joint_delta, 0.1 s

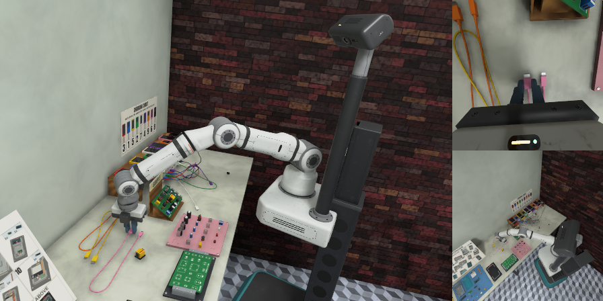R joints -51 69 55 -11 62 126, 527 518 822, 8 -18 -98, -93 -36 -1, 15. Torso joints 532. Base. Camera -156 1207 1549, 40 -84 -37, -87 -47 12

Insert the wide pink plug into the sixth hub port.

R488471487486531418485
